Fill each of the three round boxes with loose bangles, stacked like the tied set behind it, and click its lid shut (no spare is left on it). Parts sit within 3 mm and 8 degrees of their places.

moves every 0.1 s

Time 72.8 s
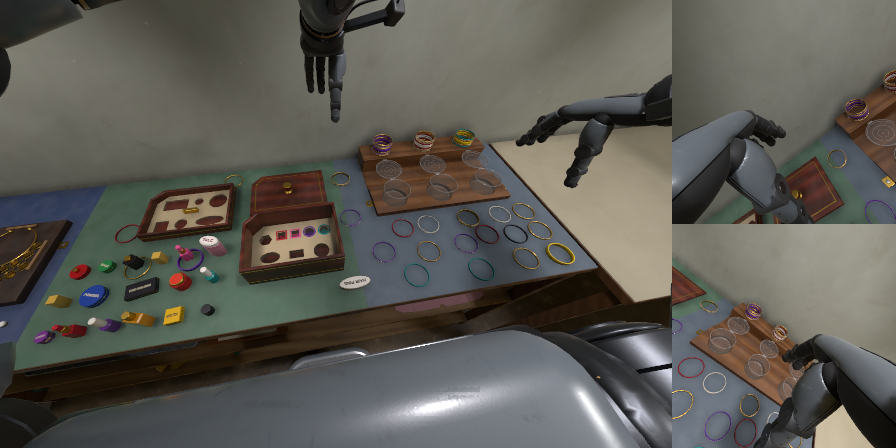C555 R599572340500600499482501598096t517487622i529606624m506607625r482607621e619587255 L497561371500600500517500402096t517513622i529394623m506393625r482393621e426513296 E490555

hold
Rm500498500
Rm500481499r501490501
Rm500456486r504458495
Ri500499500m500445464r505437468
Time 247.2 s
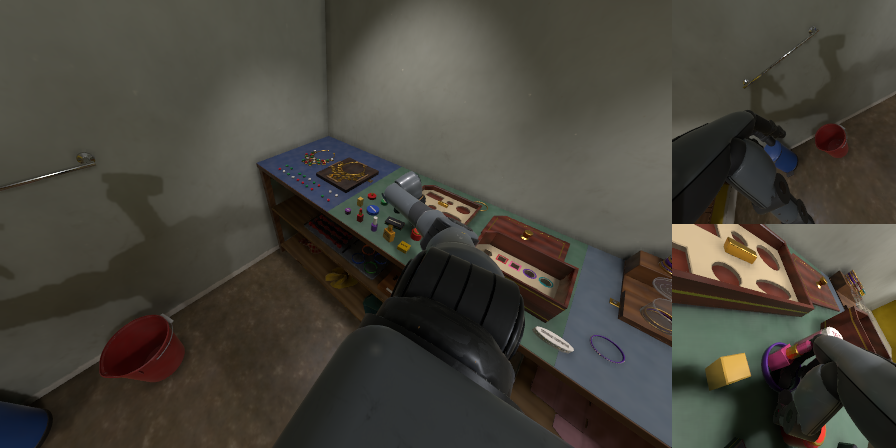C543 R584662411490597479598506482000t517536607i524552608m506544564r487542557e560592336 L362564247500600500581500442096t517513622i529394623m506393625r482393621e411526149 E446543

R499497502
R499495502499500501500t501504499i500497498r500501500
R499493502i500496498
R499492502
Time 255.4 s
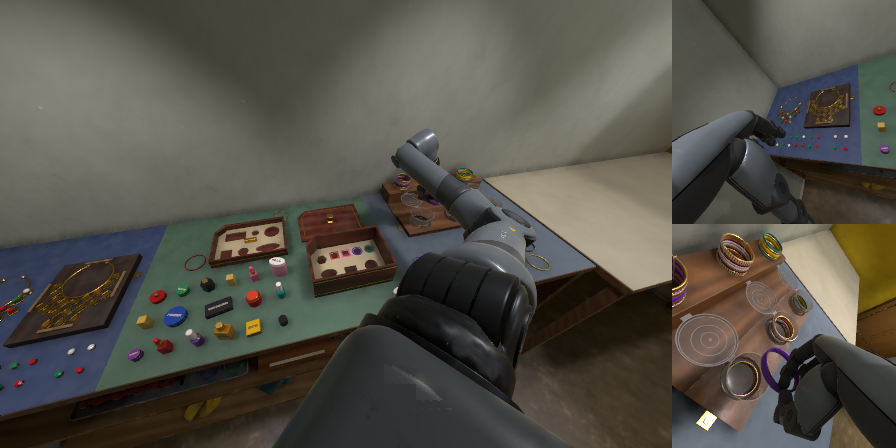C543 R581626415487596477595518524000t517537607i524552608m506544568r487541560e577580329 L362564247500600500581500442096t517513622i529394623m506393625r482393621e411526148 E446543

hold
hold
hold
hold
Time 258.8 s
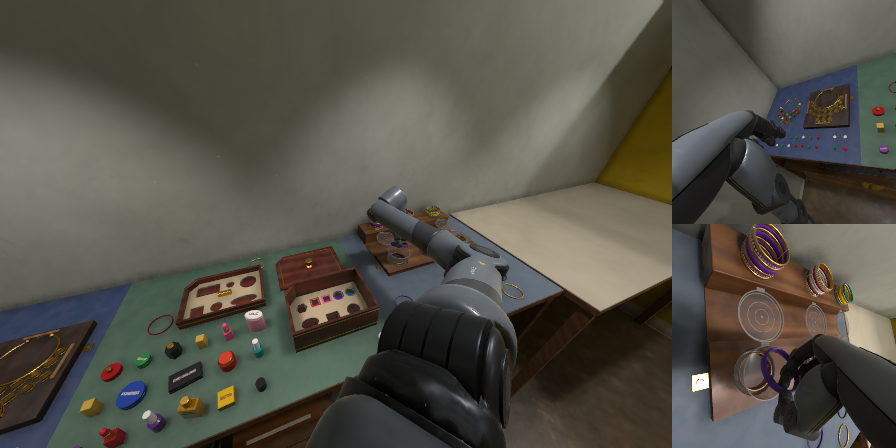C533 R562639423514590459550529581000t517537607i524552608m506544568r487541560e568582335 L361567232500600500587500451096t517513622i529394623m506393625r482393621e420529138 E440533

R500500500500500500500
hold
R501501500
R501506501
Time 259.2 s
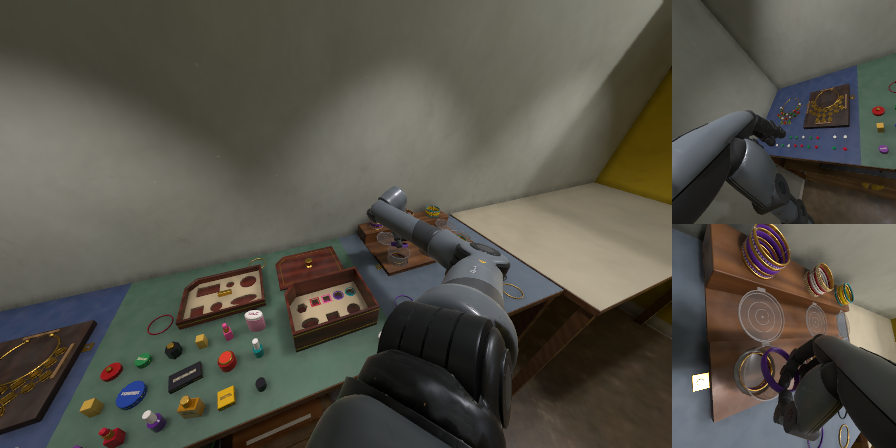C533 R562640423514590459550529581000t517537607i524552608m506544568r487541560e568581335 L361567232500600500587500451096t517513622i529394623m506393625r482393621e420529138 E440533

R502512501500500499500
R502516501
R501517501
R500515500
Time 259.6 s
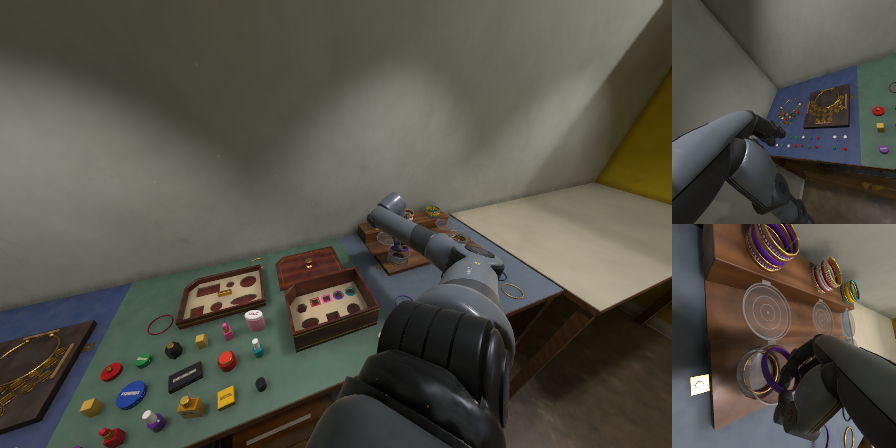C533 R563646423515590458551529581000t517536607i524551608m506544568r487541560e567584336 L361567232500600500587500451096t517513622i529394623m506393625r482393621e420529138 E440533

R500512500
R500509500
R500507500
hold
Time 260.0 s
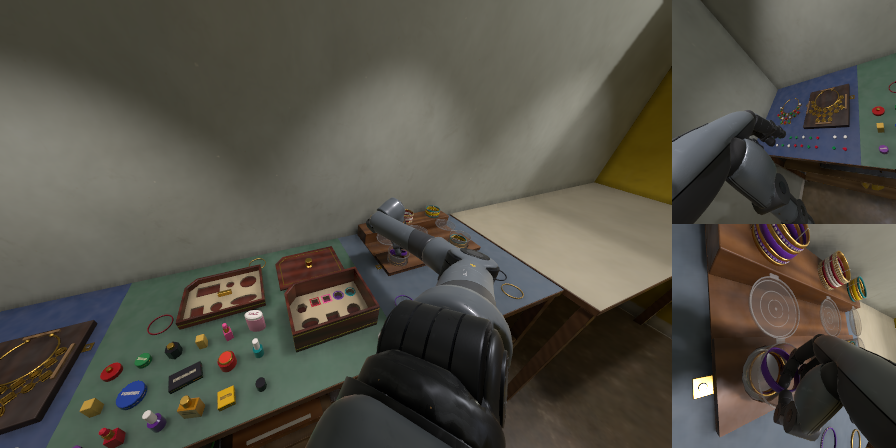C533 R563650423515590458551529581000t517536607i524551608m506544568r487541560e565585336 L361567232500600500587500451096t517513622i529394623m506393625r482393621e420529138 E440533

Rt500501500
Ri500499500
Rt500499500i500501500
Ri500502500
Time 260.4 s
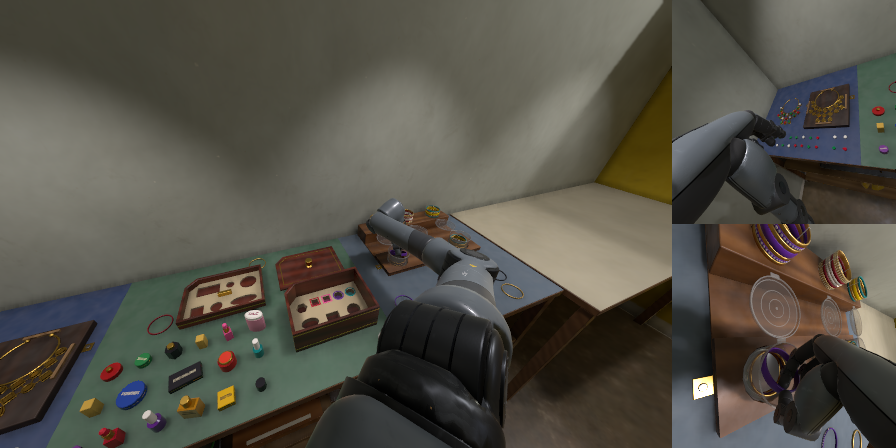C533 R563650423515590459551529581000t517536607i524552609m506544568r487541560e565586336 L361567232500600500587500451096t517513622i529394623m506393625r482393621e420529138 E440533

Rt500498500i500502500
Rt500497500i500503500
Rt500495500i500507500m500500501r500500501
Rt500497500m500500504r500499503
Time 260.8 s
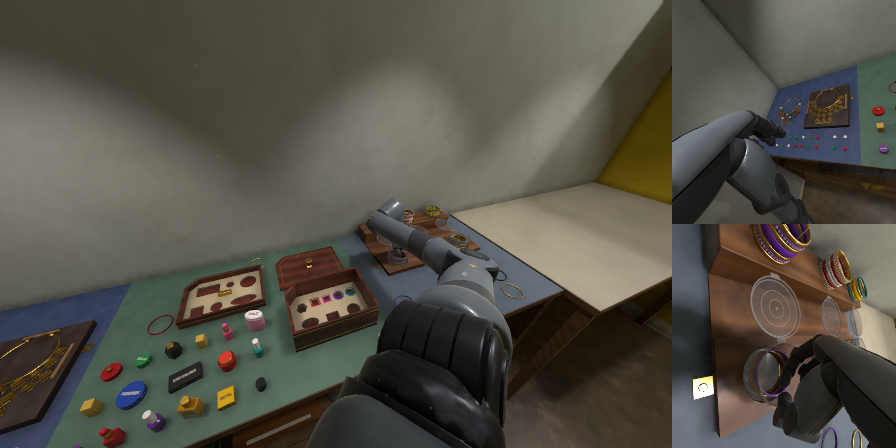C533 R563650423515590459551529581001t517533607i525556608m506544568r487541561e565586336 L361567232500600500587500451096t517513622i529394623m506393625r482393621e420529138 E440533

Rt500499500i500505500m500500505r500499504
Rm500500504r500500504
Rm500500503r500500503
R500498500r500500502
